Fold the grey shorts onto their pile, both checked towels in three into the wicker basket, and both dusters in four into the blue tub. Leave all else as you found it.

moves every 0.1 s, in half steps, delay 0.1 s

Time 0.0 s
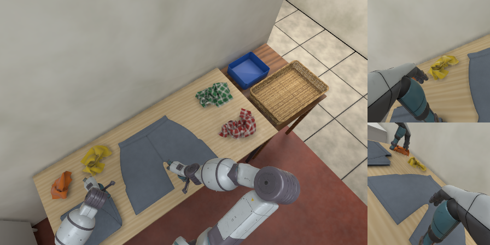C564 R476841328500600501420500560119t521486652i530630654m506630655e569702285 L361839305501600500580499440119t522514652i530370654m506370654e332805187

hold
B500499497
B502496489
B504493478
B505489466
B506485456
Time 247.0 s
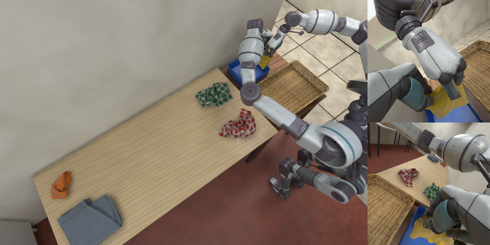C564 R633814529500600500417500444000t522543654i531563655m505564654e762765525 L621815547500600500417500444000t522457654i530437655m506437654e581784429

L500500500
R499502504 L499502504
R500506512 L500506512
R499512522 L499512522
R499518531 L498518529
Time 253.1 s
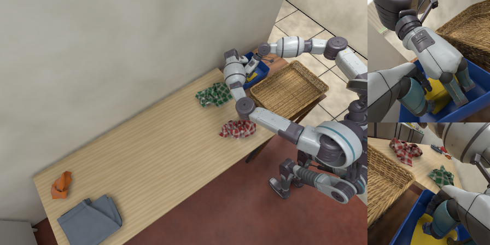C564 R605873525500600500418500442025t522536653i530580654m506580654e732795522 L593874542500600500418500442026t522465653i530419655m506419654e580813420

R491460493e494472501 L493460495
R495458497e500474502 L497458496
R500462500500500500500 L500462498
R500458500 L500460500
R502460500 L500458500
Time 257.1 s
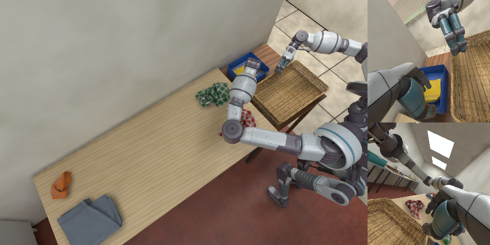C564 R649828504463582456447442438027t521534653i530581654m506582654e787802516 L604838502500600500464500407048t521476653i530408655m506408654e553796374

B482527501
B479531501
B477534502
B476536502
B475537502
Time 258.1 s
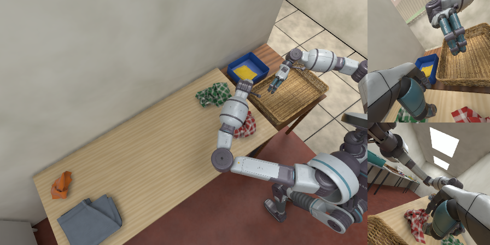C564 R631828463463582456447443437027t521534653i530581654m506582654e770802479 L586838461500600500465500406048t521476653i530408655m506408654e537796334

B482527501
B485523501
B488518501
B491513501
B495507501
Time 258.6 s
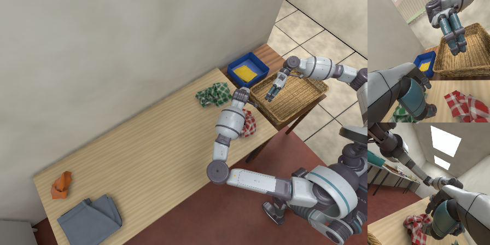C564 R625828449463582456447443437027t521534653i530581654m506582654e763802464 L580837446500600500466500406048t521476653i530408655m506408654e531796318

hold
L503502504
hold
hold
hold
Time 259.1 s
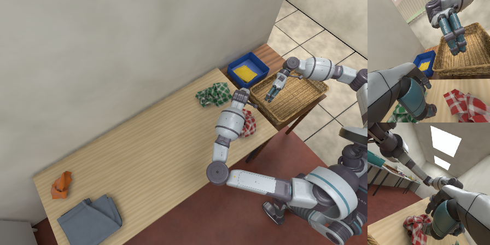C564 R624828448463582456447443437027t521534653i530581654m506582654e762802462 L580838446500600500466500406048t521476653i530408655m506408654e530796316

L510514497500502500500
L522532497
L528546498498504500500
L526548496498506500500
L523552494500506500500
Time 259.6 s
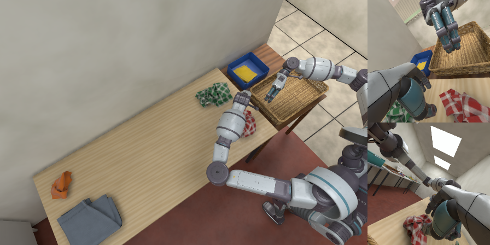C564 R624828448463582456447443437027t521534653i530581654m506582654e762802462 L584845445500600499463499407048t521476653i530408655m506408654e531799317

L519554495500504500500
L516554496e504520499
L514554496e504518497
L510550497e503520495
L506544497e504520497
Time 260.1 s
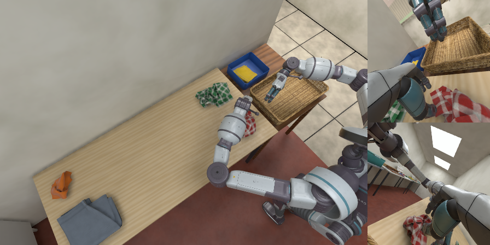C564 R624828448463582456447443437027t521534653i530581654m506582654e762802462 L589859443500600499461499408048t521476653i530408655m506408654e532805317

L502526500
L500508500
hold
hold
L500508500t500498500i500502500m500502500
L500514500t500496500m500501500
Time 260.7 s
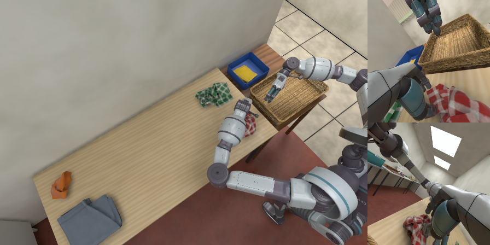C564 R624828448463582456447443437027t521534653i530581654m506582654e762802462 L589863443500600499461499408048t521476653i530408655m506408654e532808316

L502518500t501486498i500509499m500504499
L502518502t500499500i500502500m500502500
L502520502t500492499i500506499m500504500
L500520500t499505501i500497500m500500501
L500518500
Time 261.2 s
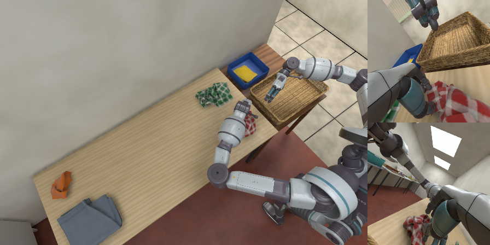C564 R624828448463582456447443437027t521534653i530581654m506582654e762802462 L589868443500600499461499408035t522468653i530414654m506412654e533810316

L502516500m500499500
L502510500t500503500
Lt501503500
hold
hold
hold
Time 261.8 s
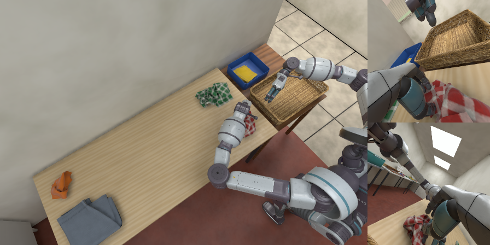C564 R624828448463582456447443437027t521534653i530581654m506582654e762802462 L590870443500600499461499408040t521472653i530411654m506412654e533812316

Lt501501501m500502500
Lt501497500i500504500m500505500
Lt500496500
Li500504500m500505500
Lt500496500i500504500m500505500
Lt501496500i500504500m500505500
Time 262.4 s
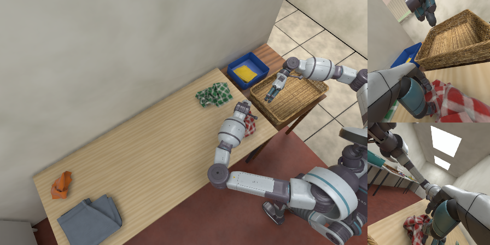C564 R624828448463582456447443437027t521534653i530581654m506582654e762802462 L590870443500600499461499408033t521470653i530416654m506418654e533812316

Lt501496500i500504500m500505500
Lt501496500i500504500m500505500
Lt501495500i500504500m500505500
Li500504500m500505500
Lt500495500i500504500m500505500
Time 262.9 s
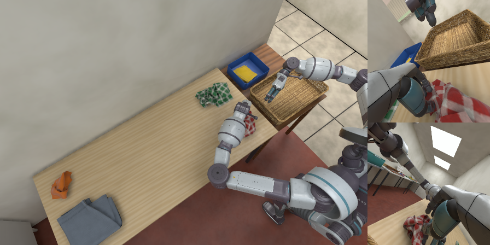C564 R624828448463582456447443437027t521534653i530581654m506582654e762802462 L590870443500600499461499408022t521466653i530422654m506426655e533812316

Lt500495500i500504500m500505500
Lt500494500i500504500m500505500
Lt500494500i500504500m500505500
Lt500494500i500504500m500505500
Lt501493499i500504500m500506499
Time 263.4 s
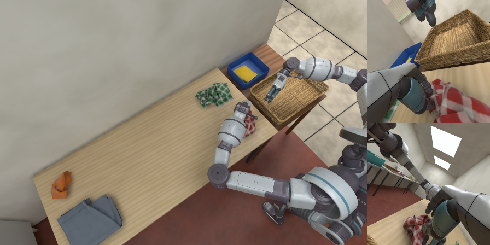C564 R624828448463582456447443437027t521534653i530581654m506582654e762802462 L590870443500600499461499408009t521460654i530428654m506434655e533812316

Lt501493499i500505500
Lt501493500i500505500m500503500
Li500505500
Lt500499500i500505500
Lt500497499
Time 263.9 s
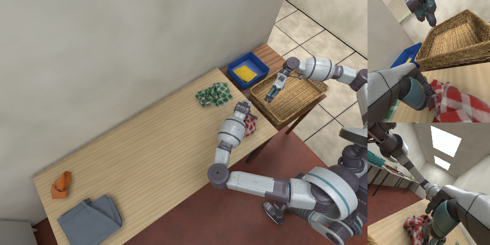C564 R624828448463582456447443437027t521534653i530581654m506582654e762802462 L590870443500600499461499408000t521455654i530434655m506438655e533812316

Lt502482495i499510496m500506498
L500506500t503469488i499517491m501510495
Lt505459482i499524488m501513493
hold
Lt504463483m502510494
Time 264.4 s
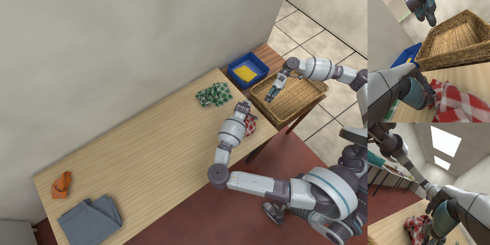C564 R624828448463582456447443437027t521534653i530581654m506582654e762802462 L590870443500600499461499408000t521452653i530433655m504443653e533812316

Lm503508495
hold
hold
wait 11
L498494500
L498482500
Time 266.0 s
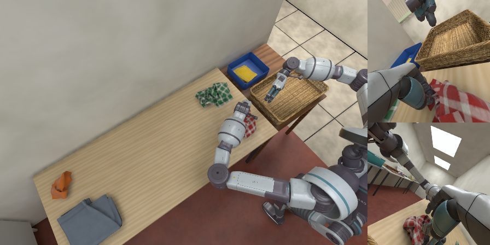C564 R624828448463582456447443437027t521534653i530581654m506582654e762802462 L590870443500600499461499408000t521452654i529433656m508441654e533812316

L494474503
L493472505
L487474510e497482505
L484476513
L480480513
